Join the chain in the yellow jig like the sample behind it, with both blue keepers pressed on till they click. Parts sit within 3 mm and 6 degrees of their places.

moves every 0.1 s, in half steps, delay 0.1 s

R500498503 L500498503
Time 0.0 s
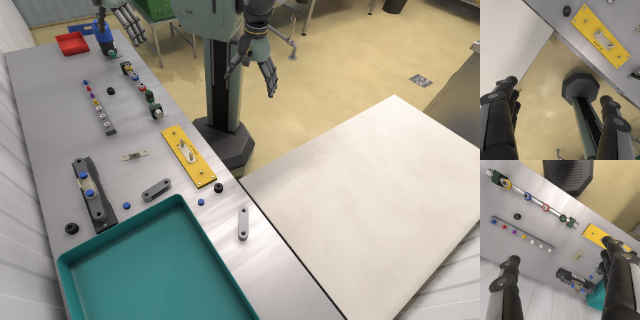C553 R411602455501600500593499464126t500425645i523574647m500574647r477574647e378522525 L517611412500600499407500536126t500576645i523426647m500426647r477426647e569530468

B501503501
B505509505
R501500501 B511519510
B516528514
B520537518
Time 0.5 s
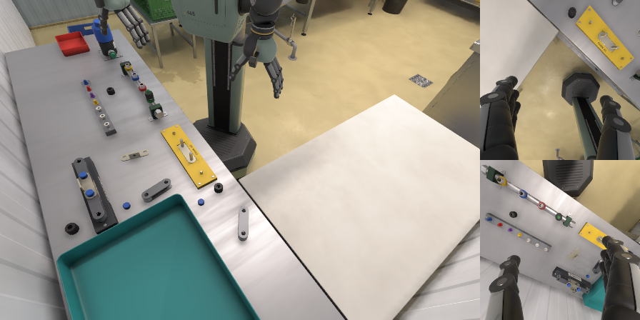C553 R418602448501600499594499467126t500425645i523574647m500574647r477574647e385522516 L525610407501600499406501533126t500576645i523426647m500426647r477426647e576530463

B524544522
B527551525
B529555527
B530557529
B532559530
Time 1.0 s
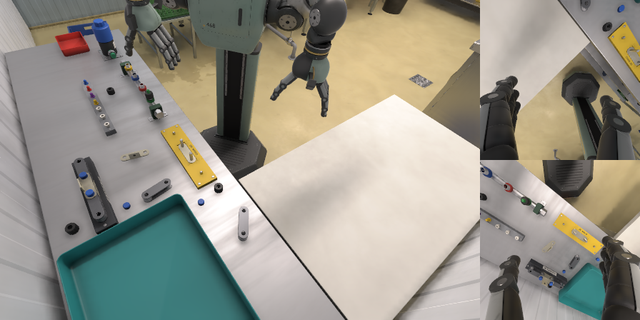C553 R450602418501600500597499476126t500425645i523574647m500574647r477574647e410522484 L561610388500600499403500524126t500576645i523426647m500426647r477426647e606530450

B531559529
B529556528
B528554527
B526548524
B522540521
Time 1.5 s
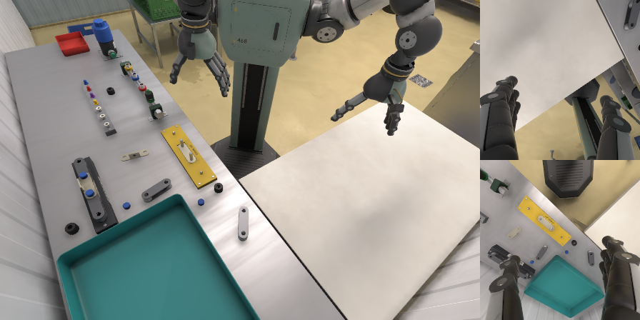C553 R489602391500600500599500486126t500425645i523574647m500574647r477574647e440522452 L602611372500600500401500514126t500576645i523426647m500426647r477426647e639530439

B519534518
B514526513
B509516508
hold
hold
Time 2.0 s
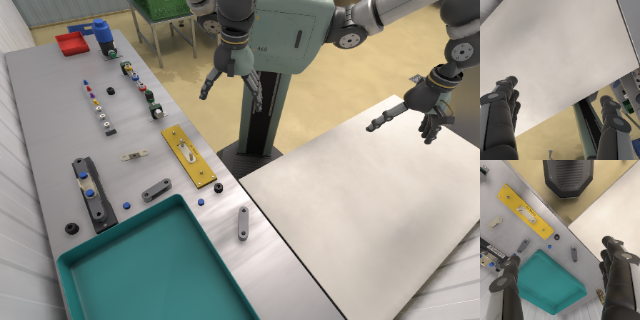C553 R505602380500600500600500491126t500425645i523574647m500574647r477574647e454522440 L619611367500600500400500509126t500576645i523426647m500426647r477426647e653530435

hold
hold
hold
hold
hold
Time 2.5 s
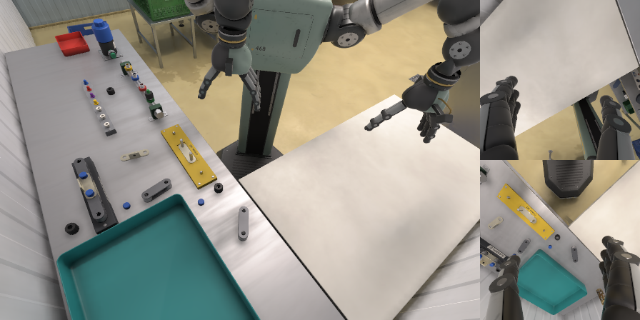C553 R504602381500600500600500491126t500425645i523574647m500574647r477574647e454522440 L618611368500600500400500510126t500576645i523426647m500426647r477426647e652530435

hold
hold
hold
R500512492t500501500i500499500m500499500r500499500
R507530475t500505500i500495500m500495500r500495500
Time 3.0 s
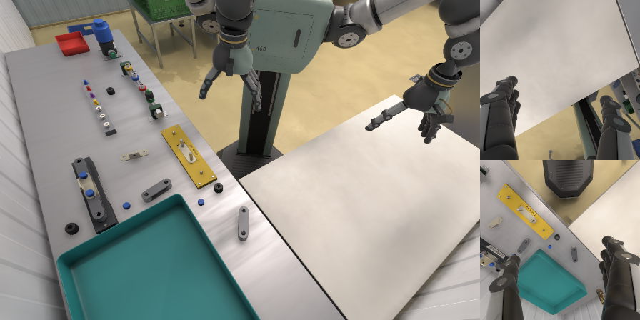C553 R504603380501600500600499491126t500425645i523573647m500573647r477573647e454523439 L618610368500600499400500510126t500576645i523426647m500426647r477426647e653530435

R517556441500498500500t500508500i500492500m500492500r500492500
R525578411500494500500t500510500i500490500m500490500r500490500
R530592387500494500500t500510500i500490500m500490500r500490500
R532592377499494501500t500508500i500490500m500490500r500490500
R534592376497494500500t500507499i500490499m500490499r500490499
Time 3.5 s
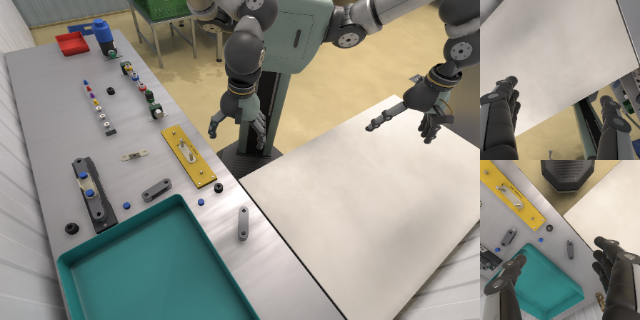C553 R511623355500600501600500494103t500438646i523559647m500559647r477559647e469535418 L618611367500600499400500510126t500576645i523426647m500426647r477426647e653530435

R535592380497494500500t500506499i500489499m500489499r500489499
R528590400t500506500i500489500m500489500r500489500e589608428
R523592418496496501500t500507499i500489500m500489500r500489500e577616439
R511590450t500508499i500489500m500489500r500489500e548600457
R504592478497498500500t500509500i500489500m500489500r500489500
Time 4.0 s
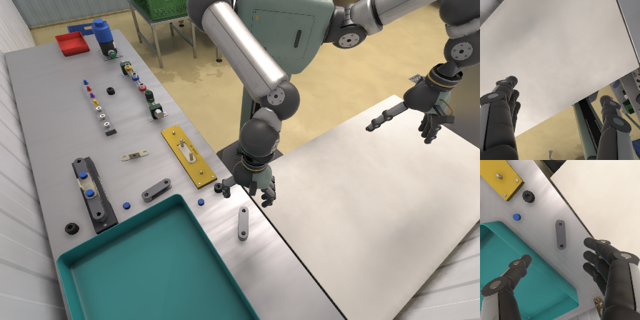C553 R519649330500600501600500498077t500447645i523542646m500542646r477542646e491562401 L618611367500600499400500510126t500576645i523426647m500426647r477426647e653530436

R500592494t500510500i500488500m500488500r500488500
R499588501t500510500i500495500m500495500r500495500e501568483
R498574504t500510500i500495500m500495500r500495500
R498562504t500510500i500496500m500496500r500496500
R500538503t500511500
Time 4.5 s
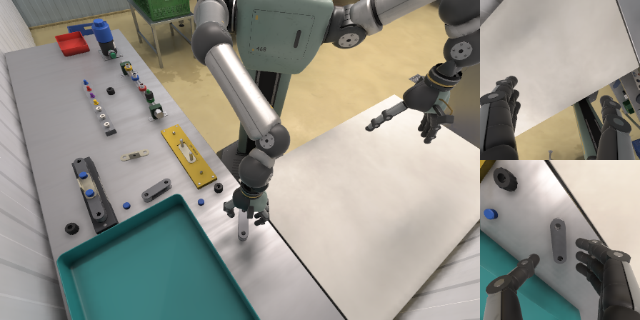C553 R519670329500600501600500498056t500459645i523532647m500532647r477532647e491575397 L618611368500600499400500510126t500576645i523426647m500426647r477426647e653530436

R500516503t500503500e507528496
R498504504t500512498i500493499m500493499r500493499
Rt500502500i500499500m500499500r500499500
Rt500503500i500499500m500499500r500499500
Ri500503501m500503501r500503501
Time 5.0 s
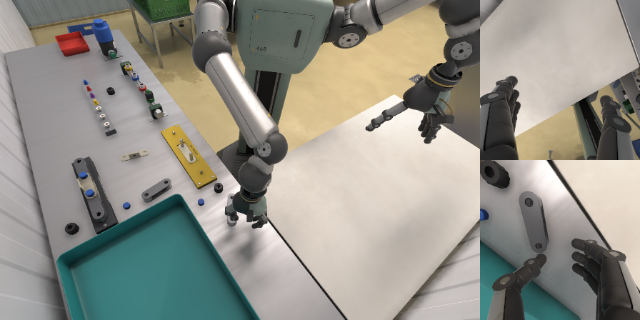C553 R519674329500600500600500498041t500469645i523527646m500527646r477527646e490580396 L618611368500600499400500510126t500576645i523426647m500426647r477426647e653530436

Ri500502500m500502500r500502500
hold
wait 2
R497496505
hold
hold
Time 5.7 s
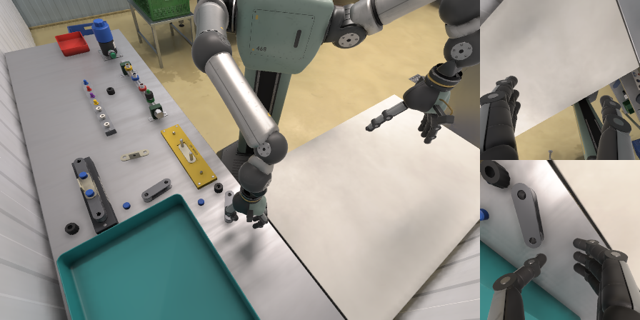C553 R519674329500600500600500498043t500469645i523529646m500529646r477529646e490580396 L618611368500600499400500510126t500576645i523426647m500426647r477426647e653530435

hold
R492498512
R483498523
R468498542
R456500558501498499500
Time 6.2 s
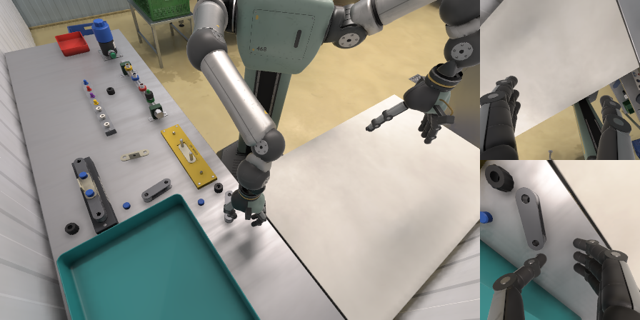C553 R517674332500600500600500498043t500469645i523529646m500529646r477529646e481577397 L618611368500600500400500510126t500576645i523426647m500426647r477426647e653530435

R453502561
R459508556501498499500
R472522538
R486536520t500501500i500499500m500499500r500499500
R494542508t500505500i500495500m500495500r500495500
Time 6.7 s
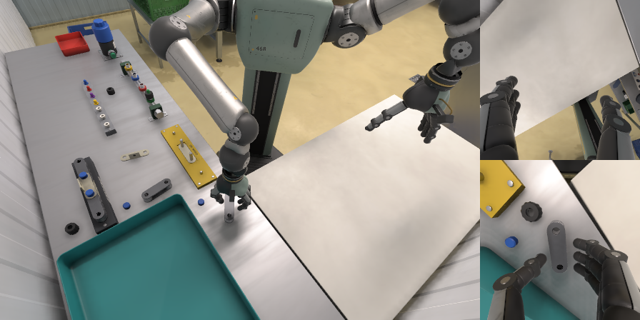C553 R507678345500600500600500500043t500469645i523529646m500529646r477529646e464577399 L618610368500600499400500510126t500576645i523426647m500426647r477426647e653530435

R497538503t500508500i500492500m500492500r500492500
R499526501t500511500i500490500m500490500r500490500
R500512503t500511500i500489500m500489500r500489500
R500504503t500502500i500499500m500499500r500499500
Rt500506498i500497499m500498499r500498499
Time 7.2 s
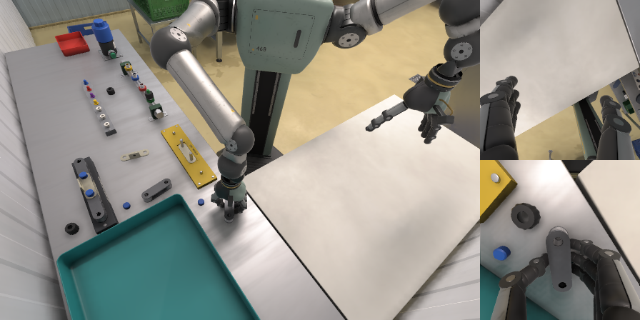C553 R506685345500600501600500499021t500479645i523519647m500518647r477519647e465581398 L618611368500600499400500510126t500576645i523426647m500426647r477426647e653530436

Rt500512495i500495498m500496498r500496498
Rt500515494i500493498m500493498r500493498
Ri500493498
Rt500512496i500490497m500493498r500492498
Rm500492498
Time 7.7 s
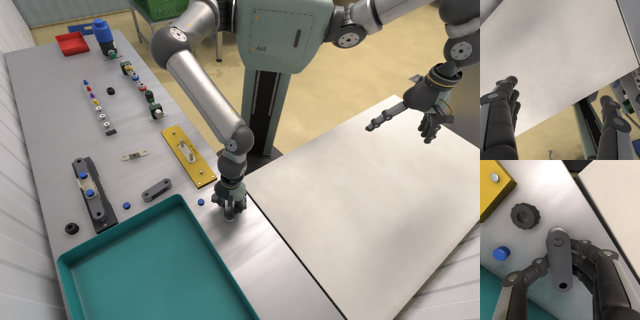C553 R506685345501600501600499499016t500483643i523519646m500517646r477518646e465581398 L618611368500600499400500510126t500576645i523426647m500426647r477426647e653530435

hold
Rt500512496r500492498
hold
R500498503
R500488503
R498472504e504480502
R497440503i500490496r500490496e498460507
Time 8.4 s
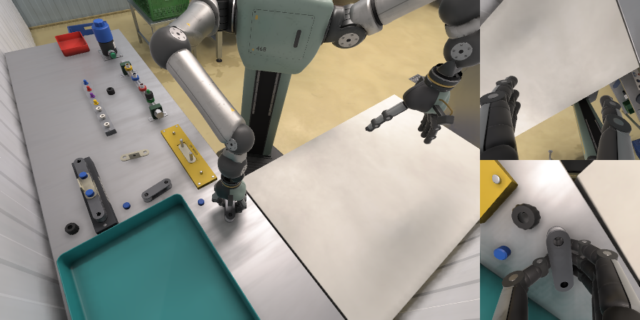C553 R506684345500600501600500500014t500484643i523518646m500516646r477518647e465580398 L618611367500600500400500510126t500576645i523426647m500426647r477426647e653530435

R495416507499496499500e494450511
R482418522499488499500
R462436542500480497500
R440464568502468496500
R424488586503460495500
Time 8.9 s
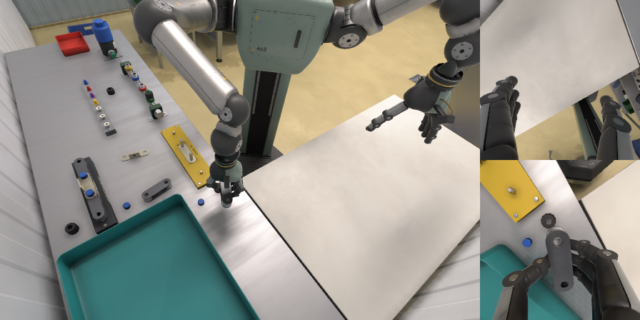C553 R499666354502600500599498515014t500484643i523517646m500515646r477516646e452566406 L618611368500600499400500510126t500576645i523426647m500426647r477426647e653530436

R418496595503456495500
R420498593503454495500
R435496580504460496500e433490554
R450498564506468497500e454494541
R468500539503480497500e473496527
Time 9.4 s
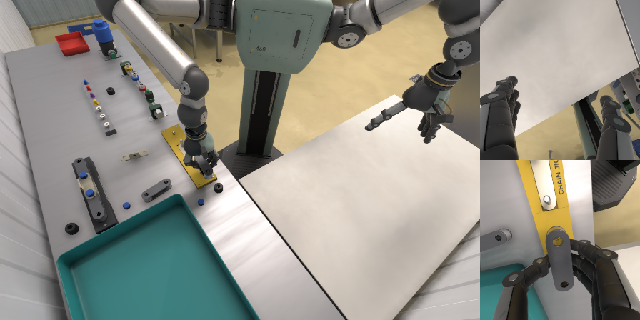C553 R481666374506600504587493549014t500484643i523517646m500515646r477516646e432564420 L618610368500600499400500510126t500576645i523426647m500426647r477426647e653530436

R485500519501490499500
R494498508
hold
hold
hold
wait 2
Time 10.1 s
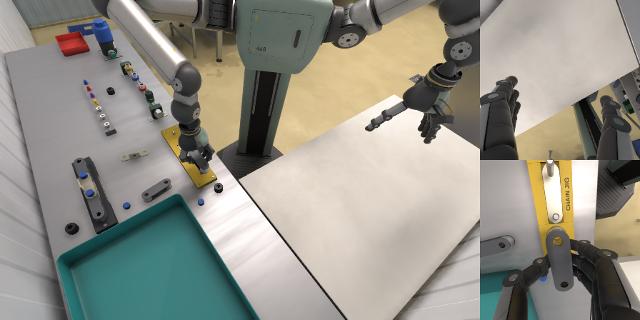C553 R477666378506600506583492555014t500484643i523517646m500515646r477516646e427563424 L618610368500600499400500510126t500576645i523426647m500426647r477426647e653530435

R503496500t500510496i500491497m500493497r500492497
hold
hold
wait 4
R495498507
R492498512500502500500
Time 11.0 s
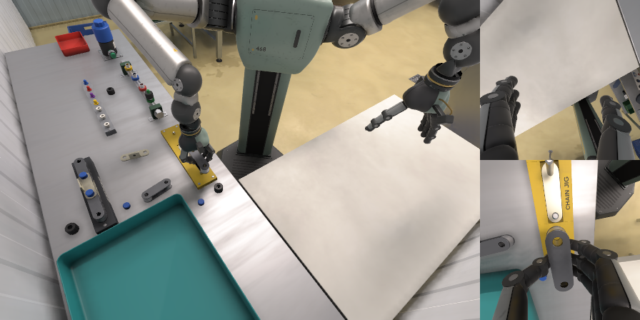C553 R477667378506600506583492555013t500484643i523517646m500515645r477516646e427563424 L618611368500600499400500510126t500576645i523426647m500426647r477426647e653530435

R486496523499504499500
R481498530499506499500
R484508527499506499500
R490516519e483526508
R495522510
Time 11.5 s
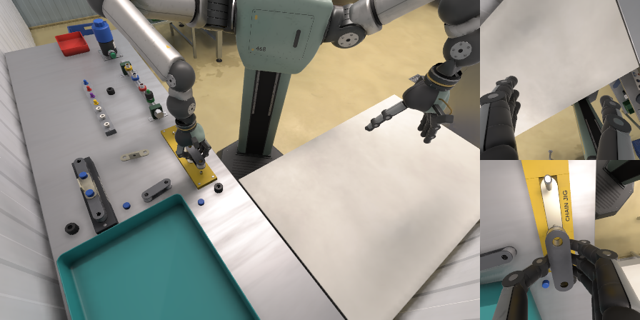C553 R474668384507600505585491551013t500484643i523517646m500515645r477516645e422565428 L618610368500600499400500510126t500576645i523426647m500426647r477426647e653530435

R500524503
R501516501
R500508503
hold
hold
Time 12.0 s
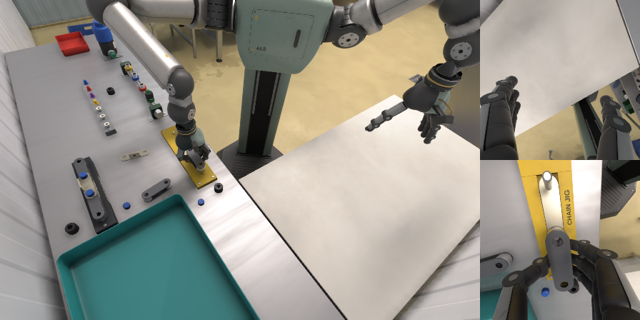C553 R474673384507600505585491551013t500484643i523517646m500515645r477516645e421570428 L618610368500600499400500510126t500576645i523426647m500426647r477426647e653530435

R501496501
hold
R501498501t500510497i500490497
R500502503
R500510503
R500524503
R501536501t500507498i500493498m500495498r500494498
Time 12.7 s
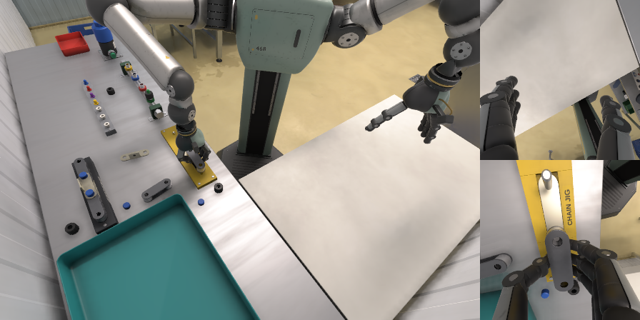C553 R474675384507600505585491551013t500484643i523517646m500515645r477516645e421571427 L618610368500600499400500510126t500576645i523426647m500426647r477426647e653530435

R500530503t500503499i500498499m500498499r500498499
R500516503t500499500i500501500m500501500r500501500
R501504501
R500502503t500499500m500501500r500501500
Rt500499500i500501500m500501500r500502500
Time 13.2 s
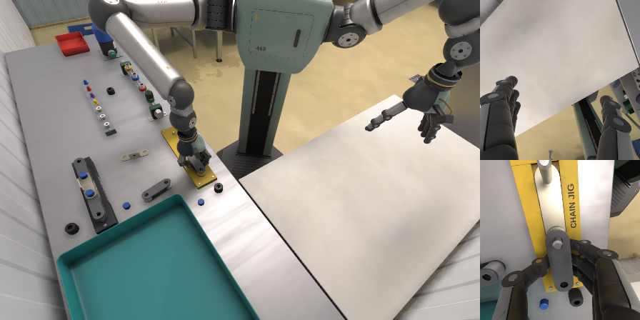C553 R474681384507600504585492551015t500482643i523518646m500516645r477517645e421574426 L618610368500600499400500510126t500576645i523426647m500426647r477426647e653530435

Rt500497500i500503499m500504500r500504500
Rt500491501i500507500m500510501r500509501
Rt500488501i500508500m500513501r500512501
Rt500489502i500506501m500512502r500512502
Rt500490502m500504501r500504501
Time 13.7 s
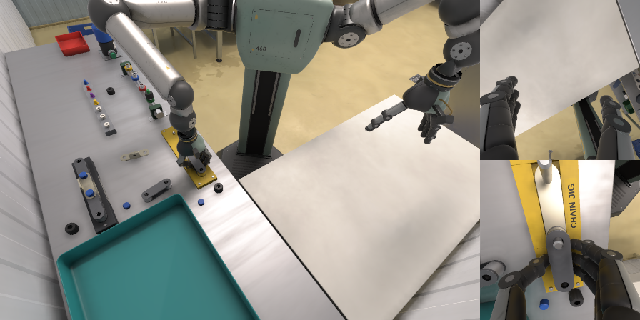C553 R474681384507600504585491551032t500476643i523525646m500526646r477526646e421574426 L618611368500600499400500510126t500576645i523426647m500426647r477426647e653530435

R499498501t500490501i500502500m500501500
R499486501t500489501i500503500m500501500r500501500
R497466500501498499500t500491501r500501500
R492440497500486500500t500499500
R482424486499470501500t500503500
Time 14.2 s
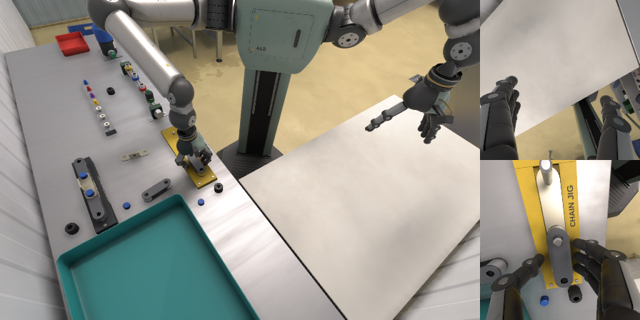C553 R473676383507600505584491553047t500464645i523529647m500529647r477529647e421571428 L618611367500600500400500510126t500576645i523426647m500426647r477426647e653530435

R469444471499442501500t500505500
R455476459499418501500
R446494452497406503500e525478483
R442498450494404503500e524478484
R443496452494400503500e513496488
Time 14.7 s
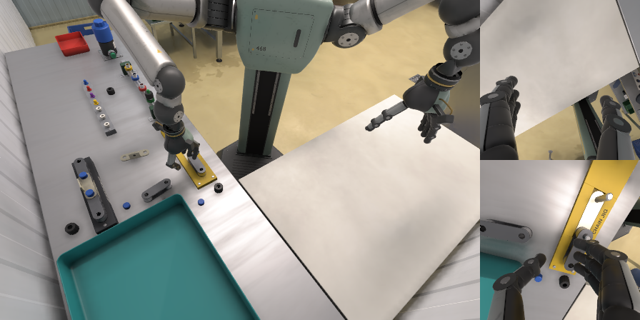C553 R462667373502600506533494594043t500469645i523529647m500529647r477529647e425563426 L618611367500600500400500510126t500576645i523426647m500426647r477426647e653530435

R446498455496402501500e508510488
R447500456496404498500e502522487
R446502455496406498500e498528489
R457512464496424498500
R469520474496446498500e503520489
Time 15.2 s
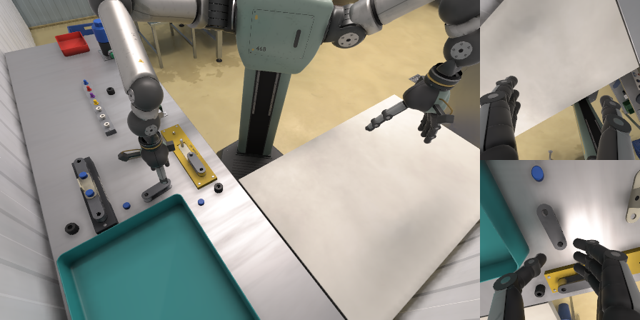C553 R449667361500600502454498589043t500469645i523529647m500529647r477529647e425567424 L618610368500600499400500510126t500576645i523426647m500426647r477426647e653530435

R484524488497468500500e499528490
R495528497499486501500e501530489
R500526500e503522489
R501522501e503510495
R503512503e503508495
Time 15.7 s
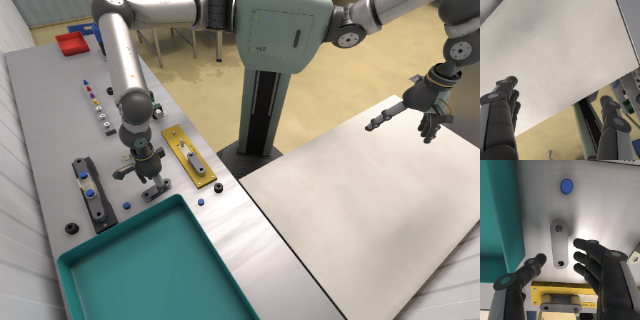C553 R444675357500600500431500573043t500469645i523529647m500529647r477529647e425573422 L618610368500600499400500510126t500576645i523426647m500426647r477426647e653530435

R501506504e503508495
Re503500497
hold
hold
hold
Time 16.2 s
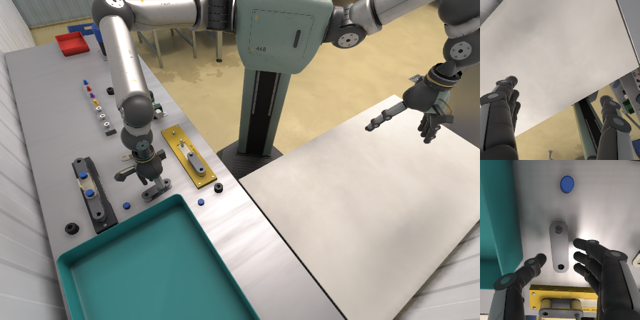C553 R444676357500600500431500573043t500469645i523529647m500529647r477529647e425574422 L618610368500600499400500510126t500576645i523426647m500426647r477426647e653530435

R499506499499504499500
R496516496499506499500t500502500i500498500m500498500r500498500
R496530498500504500500t500506500i500495500m500495500r500495500e502530490
R499540501t500509500i500492500m500492500r500492500e502542487
R500532503t500511500i500490500m500490500r500490500
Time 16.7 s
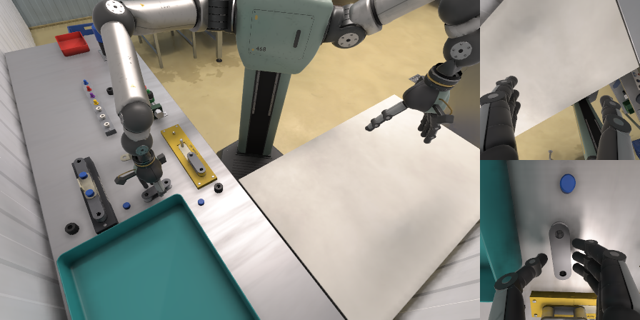C553 R444681356500600500434500575037t500472645i523527647m500526647r477527647e425577421 L618610368500600499400500510126t500576645i523426647m500426647r477426647e653530435

R500518503t500511500i500489500m500489500r500489500
R500506503t500505499i500498500m500498500r500498500
Rt500509496i500496498m500496498r500496498
Rt500514493i500494497m500494497r500494497
Rt500514494i500492497m500492497r500492497
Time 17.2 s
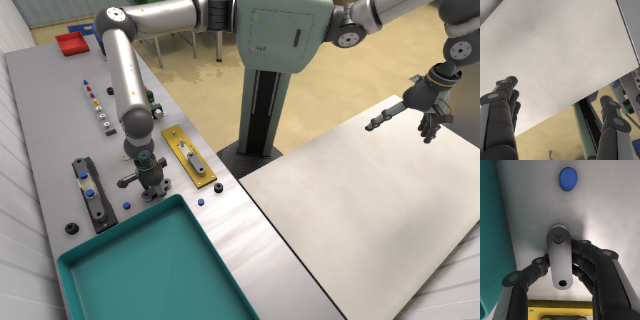C553 R443685357500600500434500575018t500483644i523518646m500518646r477518646e424581421 L618610368500600499400500510126t500576645i523426647m500426647r477426647e653530435

Ri500492497m500491497r500491497
Ri500491497
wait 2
R501488501
R501474501
R501444501
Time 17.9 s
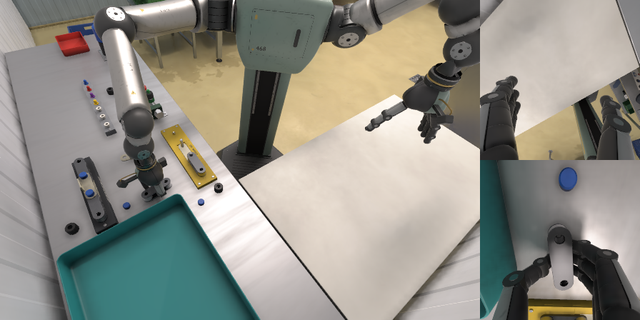C553 R444684357500600500433500575014t500485643i523517646m500516646r477517646e424581421 L618611368500600500400500510126t500576645i523426647m500426647r477426647e653530435

R501420504500504500500
R505418520500516500500
R508434541501532501500
R512460570503554503500
R515484591504574502500e466488549
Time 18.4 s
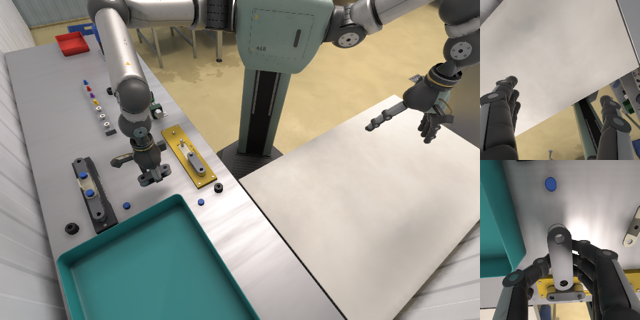C553 R445667362499600500448499585014t500485643i523517646m500516645r477517646e421573427 L618610368500600499400500510126t500576645i523426647m500426647r477426647e653530435

R517496606504586502500e463496555
R518496610504592502500e461502559
R518496607504590499500e466500560
R520498609506590497500t500510497e465506566
R520498609506590497500e467522568
